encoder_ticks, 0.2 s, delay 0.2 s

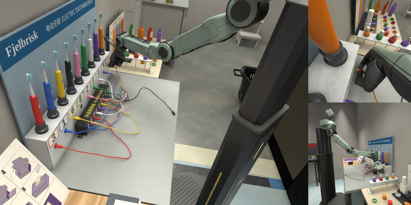R joints -7 42 44 -11 -63 76, 827 89 93, 13 45 -88, 52 -79 -32, 0, tips 22 42 128, 25 67 131, 8 54 76, -13 52 67. Torso joints 746. Base. Camera -314 815 844, 55 -58 -60, -66 -75 11
1971,2532,2550,1925,1333,2915,0,22,42,128,25,67,131,8,54,76,-13,52,67,746,0,0,2048

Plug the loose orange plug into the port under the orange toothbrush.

1966,2573,2467,1920,1375,2933,0,27,70,112,30,41,113,8,53,76,-13,51,67,746,0,0,2048
